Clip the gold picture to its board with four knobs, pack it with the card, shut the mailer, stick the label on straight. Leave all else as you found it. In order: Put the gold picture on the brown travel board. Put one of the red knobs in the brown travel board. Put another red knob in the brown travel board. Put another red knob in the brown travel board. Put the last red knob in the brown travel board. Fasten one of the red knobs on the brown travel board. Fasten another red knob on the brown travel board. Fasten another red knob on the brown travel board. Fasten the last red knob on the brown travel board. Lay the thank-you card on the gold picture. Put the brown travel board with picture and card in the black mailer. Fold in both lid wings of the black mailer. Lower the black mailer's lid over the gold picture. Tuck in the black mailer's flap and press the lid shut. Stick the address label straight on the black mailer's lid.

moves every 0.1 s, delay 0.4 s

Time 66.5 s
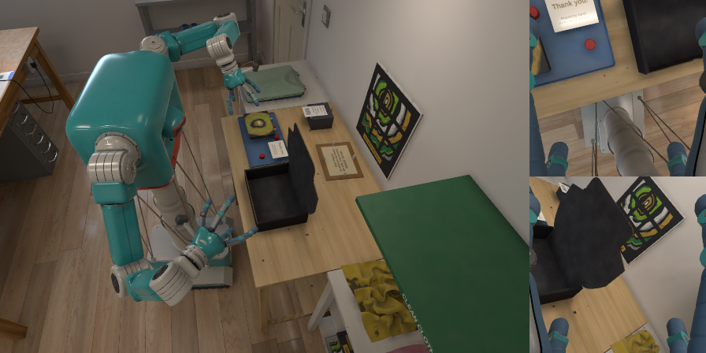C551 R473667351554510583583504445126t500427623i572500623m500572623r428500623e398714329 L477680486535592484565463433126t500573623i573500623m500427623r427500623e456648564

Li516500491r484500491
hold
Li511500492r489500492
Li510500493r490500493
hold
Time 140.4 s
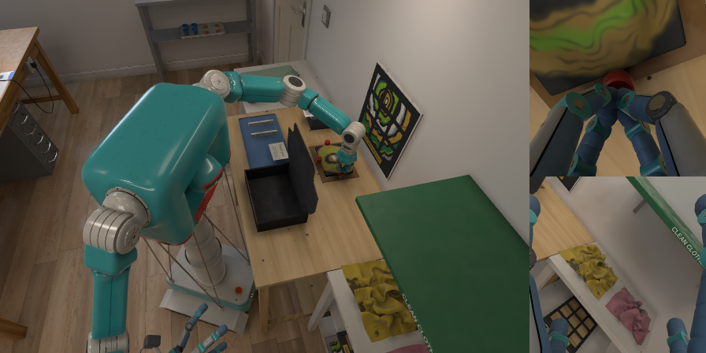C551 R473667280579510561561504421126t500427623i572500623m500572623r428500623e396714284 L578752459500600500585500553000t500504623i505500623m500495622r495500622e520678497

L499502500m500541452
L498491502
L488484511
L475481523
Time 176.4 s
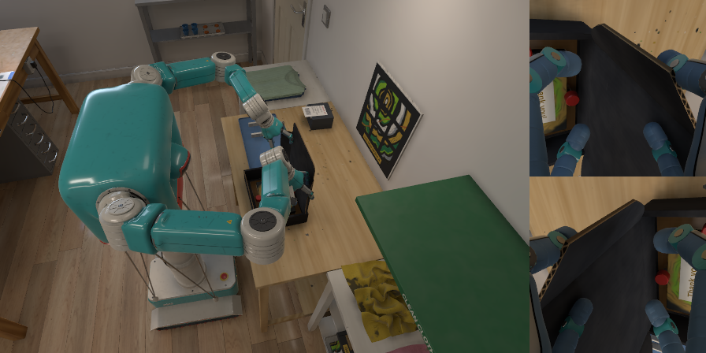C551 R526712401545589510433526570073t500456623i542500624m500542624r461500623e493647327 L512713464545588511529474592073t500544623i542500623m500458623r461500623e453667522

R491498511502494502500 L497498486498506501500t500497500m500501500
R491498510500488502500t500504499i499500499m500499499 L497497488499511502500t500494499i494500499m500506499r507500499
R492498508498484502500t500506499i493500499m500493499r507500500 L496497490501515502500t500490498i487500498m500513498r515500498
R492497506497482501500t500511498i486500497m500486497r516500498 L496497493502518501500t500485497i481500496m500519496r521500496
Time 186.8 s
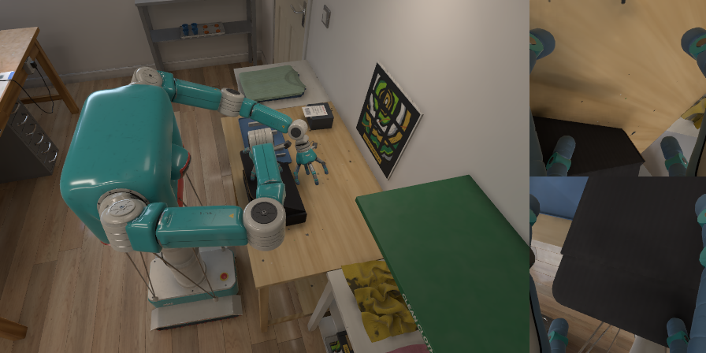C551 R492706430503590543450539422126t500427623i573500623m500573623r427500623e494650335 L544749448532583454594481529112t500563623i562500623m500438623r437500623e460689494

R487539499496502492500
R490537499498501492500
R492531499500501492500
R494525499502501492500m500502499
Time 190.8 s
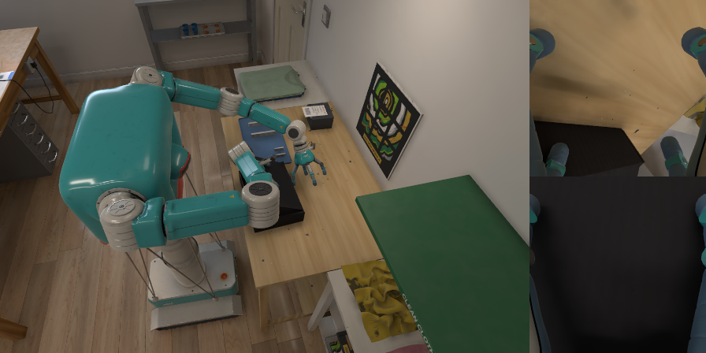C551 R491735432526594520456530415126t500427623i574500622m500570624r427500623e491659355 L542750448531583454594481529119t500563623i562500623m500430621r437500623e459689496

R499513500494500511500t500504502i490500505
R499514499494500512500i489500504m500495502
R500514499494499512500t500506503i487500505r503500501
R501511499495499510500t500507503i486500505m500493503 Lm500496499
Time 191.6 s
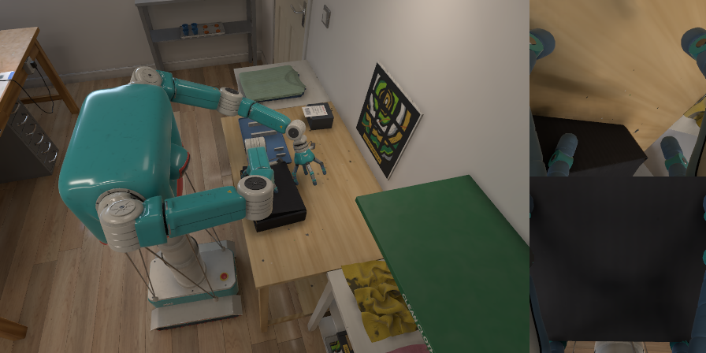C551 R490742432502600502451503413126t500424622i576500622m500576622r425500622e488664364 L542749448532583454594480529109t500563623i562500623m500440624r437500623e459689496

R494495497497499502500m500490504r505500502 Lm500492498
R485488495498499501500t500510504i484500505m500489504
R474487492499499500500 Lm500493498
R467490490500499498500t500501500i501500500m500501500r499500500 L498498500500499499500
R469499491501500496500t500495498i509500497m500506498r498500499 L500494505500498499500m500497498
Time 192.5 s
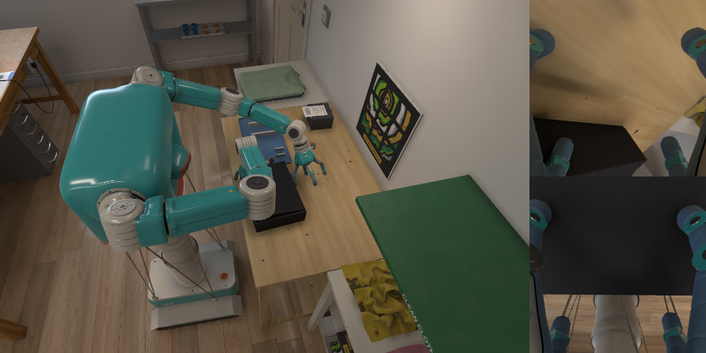C551 R478738429504600501452503412121t500433625i563500626m500567625r429500624e489661362 L542750448532583454593480530115t500563623i562500623m500434622r437500623e459689497

R497509499500499498500i501500500 L498466507m500503501
R498509500 L495465516
R498509500501500499500t500502501 L492468527
R498508500501500499500t500503501 L489471536
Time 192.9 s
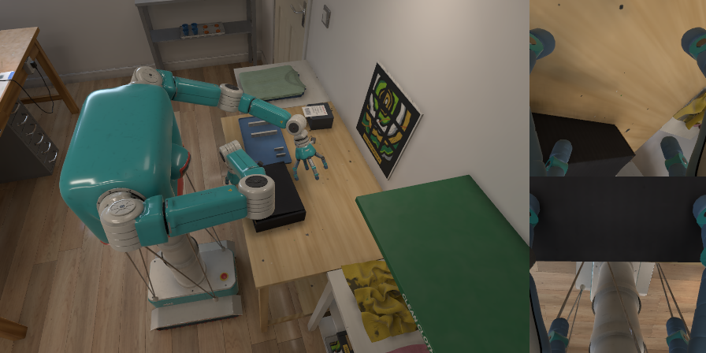C551 R473743427511599503452508413126t500426623i572500623m500572624r428500623e489662363 L544744452534583455592480534116t500563623i562500623m500434622r437500623e459687500

R498506500500500498500e498501505 L488475537
R499497500t500503501 L492485523
R499487499 L497495507
R500478499
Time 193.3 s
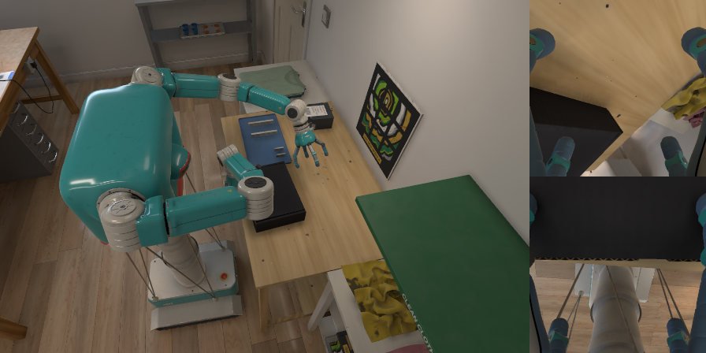C551 R472747427514599504452510413126t500426622i573500623m500572623r427500623e488665364 L542730459534583456592480534113t500563623i562500623m500437623r437500623e457681510

R500473500t500499500
R499469500 L499498500
R499468499 L499498500
R500479499
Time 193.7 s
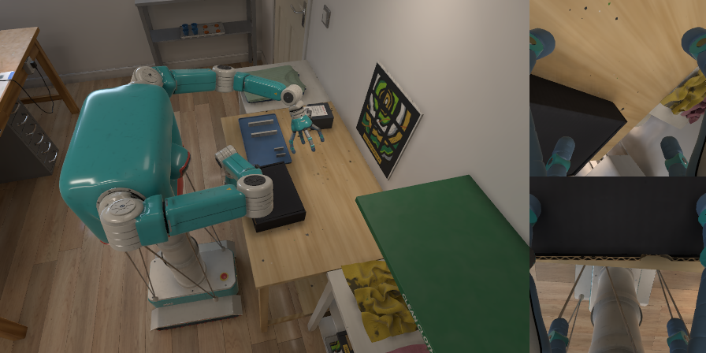C551 R472746427515599504452511413126t500428623i573500623m500573623r427500623e488663364 L539723469534583455592480534113t500563623i562500623m500437623r437500623e453678518

R500492500
hold
hold
hold
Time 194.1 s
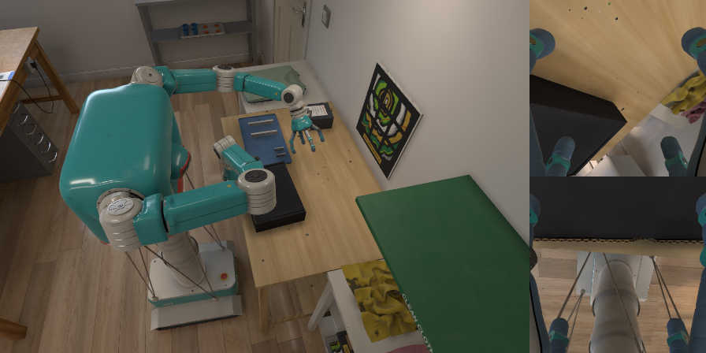C551 R472733427515599504452511413126t500427623i573500623m500573623r427500623e489655363 L539723469534583455592480534113t500563623i562500623m500437623r437500623e453678518

Lt500501500i506500499m500499501r495500499
Lt500504500i517500496m500495501r487500497
Lt500508500i524500492m500492500r475500491
Lt500508500i526500487m500492500r476500490
Li519500489r482500490
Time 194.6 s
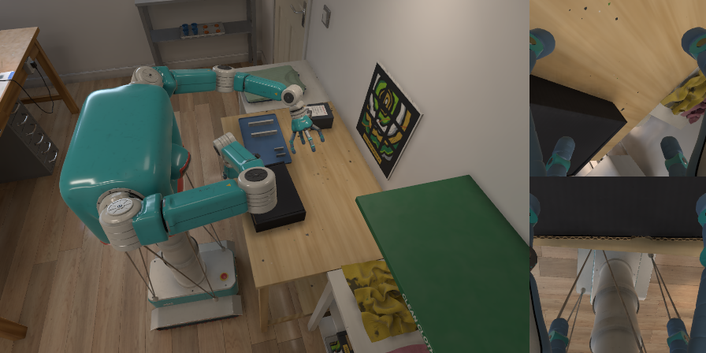C551 R472732427515599504452511413126t500427623i573500623m500573623r427500623e489654363 L539723469534583455592480534113t500563623i562500623m500437623r437500623e453678518

Lr491500493
Lr494500495
Li501500499
R500496499t500504500i495500500m500496500r504500500 L498496501t500496500m500505500
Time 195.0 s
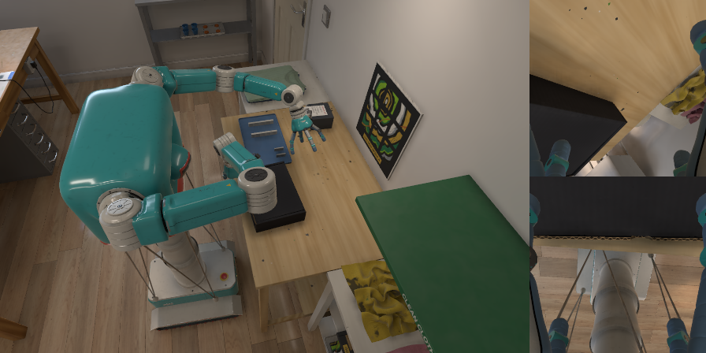C551 R472732427515599504452511413126t500427623i573500623m500573623r427500623e489654363 L539723469534583455592480534126t500571623i585500616m500429623r415500617e453678518

R503481498501500500500t500505500m500495500r505500500 L496485504501500499500t500488500m500512500
R509466496503500500500i495500500 L493473507502499498500
R519464491506499499500t500504500i496500500m500496500r504500500 L492474508502499498500t500490499m500510499
R527470487509499499500t500503500i496500500m500496500r504500500 L492482508502499499500t500493499m500510499
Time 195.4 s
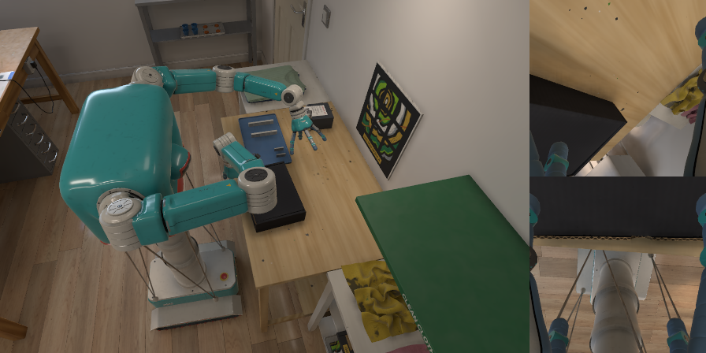C551 R472732427515599504452511413126t500427623i573500623m500573623r427500623e489654363 L539723469534583455592480534126t500573623i596500609m500427623r405500609e453678518

R533474485511499499500t500503500i496500500m500496500r504500500 L493488507502499499500t500494500m500511500
R535476485511499499500t500503500i496500500m500496500r503500500 L493491506502500499500t500495500m500512500
R535478485511499499500t500503500i496500500m500496500r503500500 L493492507502500499500t500494500m500512500
R535478485511499499500t500503500i496500500m500496500r503500500e498494459 L493492507502499498500t500493500m500512500
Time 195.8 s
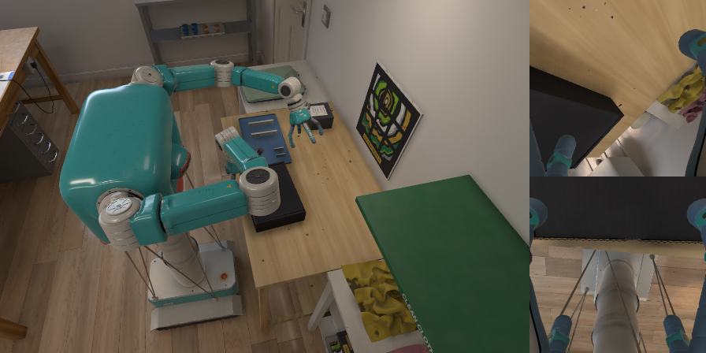C551 R477720425516598509453516413121t500433623i567500623m500567624r433500624e492648356 L537715472536583457591478534107t500560623i594500610m500439624r404500608e451674522

R535478484512499499500t500503500i496500500m500496500r503500500 L493492506502499498500t500492500m500512500
R533479486511499499500t500503500i496500500m500496500r503500500 L494492506t500492500m500512500
R520487491506500500500t500503500i496500500m500496500r503500500 L497493504501500499500t500492500m500512500
R506495497502500500500t500503500i496500500m500496500r503500500 L498498501t500491500m500512500
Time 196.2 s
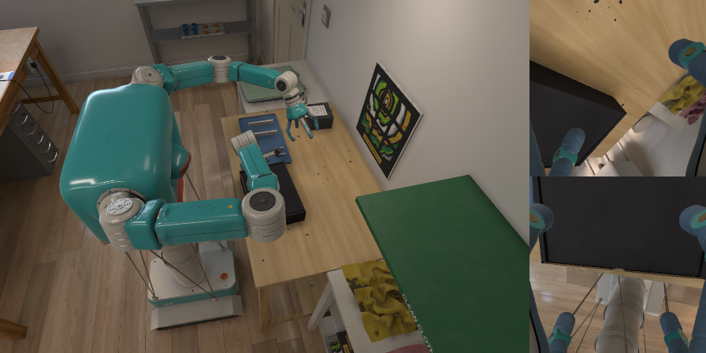C551 R492710419517595526455531416111t500437624i561500624m500562624r438500624e494644336 L534711475538584460591475534086t500553623i594500610m500453623r404500608e449671526

Rt500503500i496500500m500496500r504500500 Lt500488500m500505500
Rt500503500i496500500m500496500 Lt500488500m500505500
R498500499t500503500i496500500m500496500r504500500 Lt500488500
R498504500t500503500i496500500m500496500r504500500e501515499 L499503500t500493498i501500499m500514496r501500501e500505500
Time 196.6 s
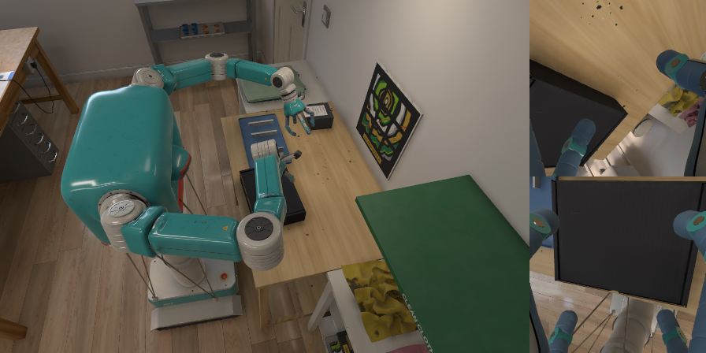C551 R505702413518590540456543421103t500441624i557500623m500557624r441500624e492643322 L532708477540584463590473535063t500543623i594500610m500467623r404500608e447671529

R499512501t500503500i496500500m500496500e502534498 L499512500t500498500i502500498m500502500r500500499e501513500
R500519500t500504500i496500500m500496500r504500500e502544498 L499520499t500494498i501500499m500509497r501500501e501521500
R500522500i496500500m500496500r504500500e501545499 L500522500t500499501i503500497m500495501r499500499e500524500
R499521500t500504500i495500500m500496500r504500500e501542500 L499521500e500522500
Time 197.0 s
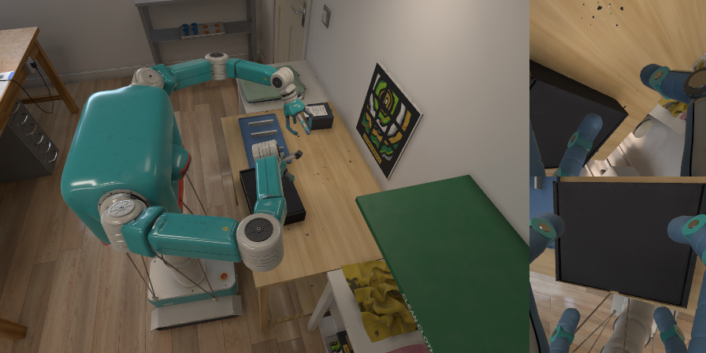C551 R506702413518590540456544422095t500445624i553500623m500553623r445500624e492644321 L532709478540584463590473535042t500529623i594500610m500474623r404500608e447671529

R498517500i495500500m500495500r504500500e500537500 L498517500e501519501
R498510500t500503500i495500500m500495500r504500500e500530500 L499510500i502500498m500497501e501515501
R499502500t500503500i495500500m500495500r504500500e500518499
Rt500504500i495500500m500495500r505500500 L499497500
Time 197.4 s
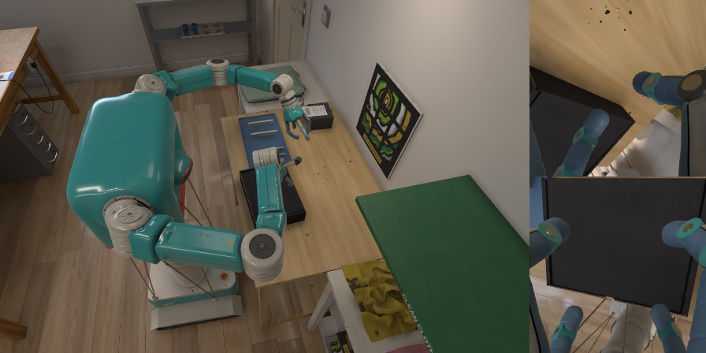C551 R506711413518590540456543421086t500449624i548500623m500548623r449500624e493661321 L532717478540584463590473534029t500523622i594500611m500481621r404500609e447679529

Ri495500500m500495500
Rt500504500i495500500m500495500r505500500
Rt500505500i495500500m500495500r505500500 Li502500498
Rt500505500i495500500m500494500r505500500
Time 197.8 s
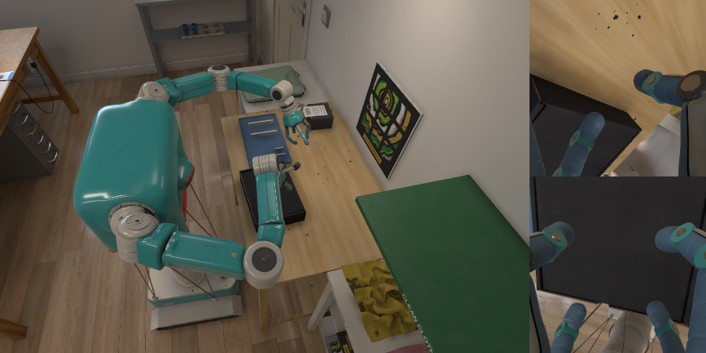C551 R506716413518590540456544421078t500452624i543500623m500543623r454500624e493674321 L533723478540584463590473535036t500525623i594500611m500476623r404500608e447685529

Rt500505500i494500500m500494500r505500500 L499500500
Rt500505500i494500500m500494500r505500500 L500502501499501498500i502500498
Rt500506500i494500500m500494500r506500500 L503505503498503495500e496501504
Rt500506500i494500500m500494500r506500500 L504507505498504493500e494499506
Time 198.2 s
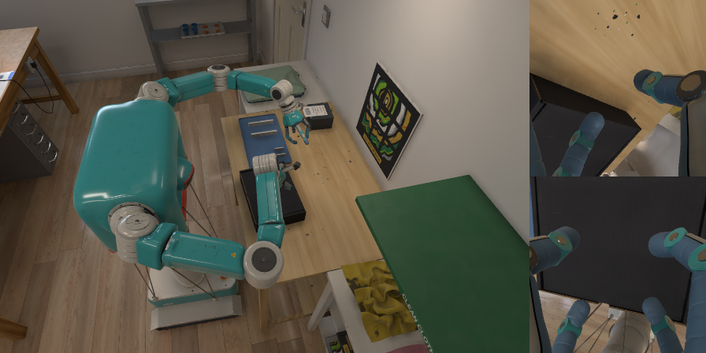C551 R506716413518590540456543421067t500457624i537500623m500537624r459500624e493674321 L532722478540584463590473535036t500525623i593500611m500475623r403500608e447685529

Rt500506500i494500500m500494500r506500500 L505509508497504491500i502500498e491500508
Rt500506500i494500500m500494500r506500500 L506512512497503488500i504500496e490501509
Rt500506500i494500500m500494500r506500500 L507513516498503486500e488501510
Rt500506500i494500500m500494500r506500500 L507512521499502484500e486500511
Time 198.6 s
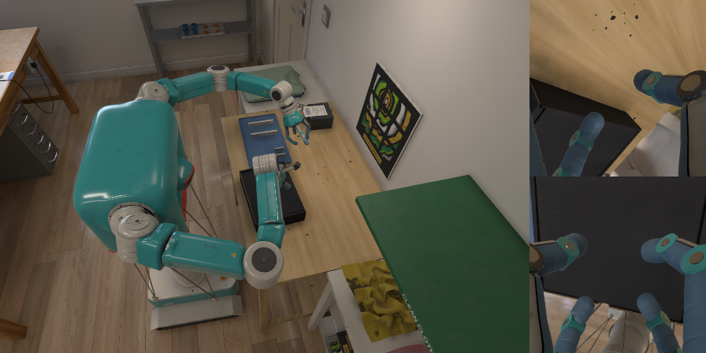C551 R506716413518590540456543421054t500463624i531500623m500531624r464500624e493674321 L533724478542582461590470533036t500525623i592500612m500475623r403500608e446685530

Rt500506500i494500500m500494500r506500500 L507513527500500482500e484500512
Rt500506500i494500500m500494500r506500500 L506513535502499481500e483500512
Rt500506500i494500500m500494500r506500500 L504513542505496480500e482500512
Rt500506499i494500499m500494499r506500499 L501511547507494480500e481498512
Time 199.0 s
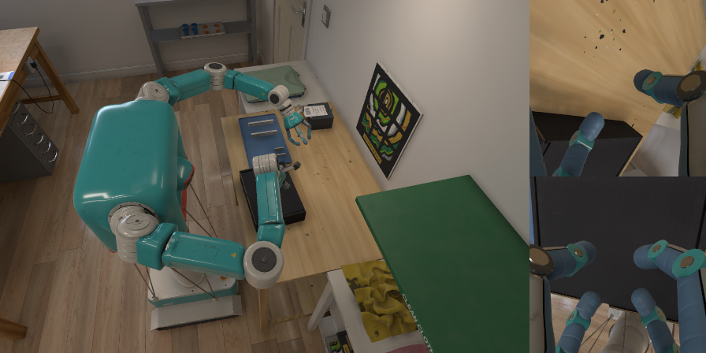C551 R506716413518590540456543421040t500471624i524500624m500524624r471500624e493674321 L537729483553572456585456529036t500525623i592500612m500475623r403500608e442685534

Rt500506499i494500499m500493499r506500499 L497509551509493481500e482498511
Rt500506500i494500500m500494500r506500500 L495507555512491482500
Ri495500500m500495500r505500500 L491506556514489483500
Rt500505500i495500500m500495500r505500500 L488504554514489485500e485496508
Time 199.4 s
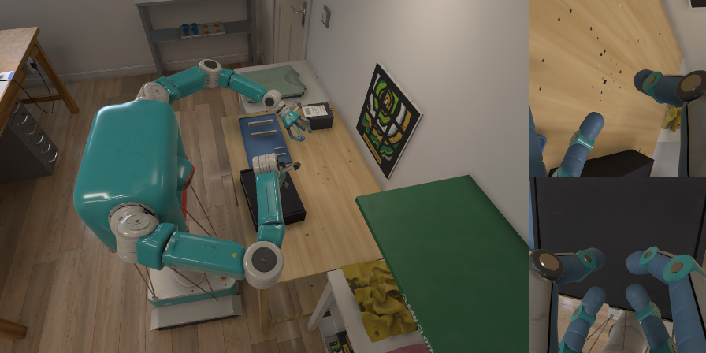C551 R506716413518590540456543421026t500478624i517500624m500517624r478500624e493674321 L540735499572556460568433528036t500525623i592500612m500475623r403500608e434685539

Rt500505500i494500500m500494500r506500500 L487501551514489487500e484500507
Rt500505500i494500500m500494500r505500500 L485501545513490490500e489499505
Rt500505500i494500500m500494500r506500500 L486499537511492492500e491497504
Rt500505500i495500499m500495499r506500500 L489498528509494495500
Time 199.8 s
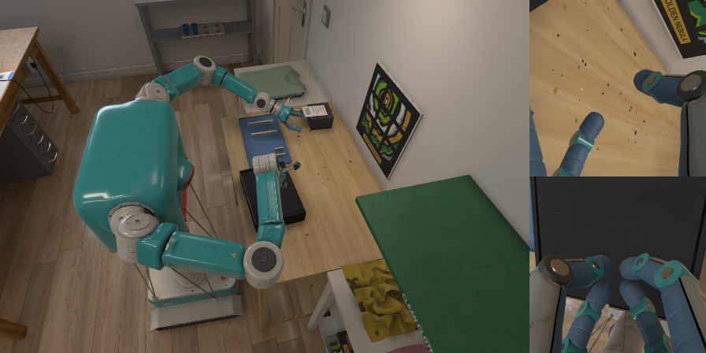C551 R506716413518590540456543421012t500485623i511500623m500511624r484500623e493674321 L537739523589540479544413521036t500525623i592500612m500475623r403500608e427683544

Rt500506499r506500499 L492499517506496497500
Rt500503499i493500497m500493497r504500498 L496498508
Rt500505497i490500495m500490495r508500496 L498499502501499499500
Rt500505497
